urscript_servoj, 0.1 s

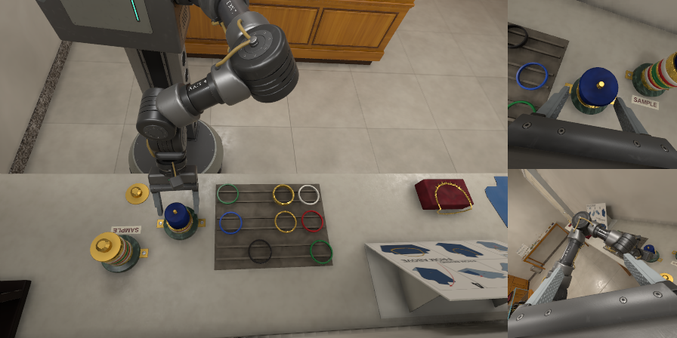R joints 116 20 -47 131 -66 2 -6, 330 65 514, 22 88 -42, 83 -39 -40, 110. L joints 103 27 -123 116 -64 -35 5, 576 229 70, 56 8 -83, 15 -99 0, 82. Torso joints 735. Base. Camera 790 378 765, -45 6 -89, -5 99 9
servoj([2.0207, 0.3447, -0.8252, 2.2806, -1.1505, 0.0276, -0.1115]) # right
rq_move(0) # right
servoj([1.8043, 0.4694, -2.1413, 2.0239, -1.1118, -0.6053, 0.0891]) # left
rq_move(65) # left
set_torso([0.735])
set_base([0.000, 0.000, 0.0000])

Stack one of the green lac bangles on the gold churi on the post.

servoj([2.0227, 0.3418, -0.8263, 2.2759, -1.1513, 0.0281, -0.1130]) # right
servoj([1.8555, 0.5155, -2.1609, 2.1616, -1.1662, -0.6191, 0.1832]) # left
rq_move(71) # left
set_base([0.000, 0.000, 0.0001])
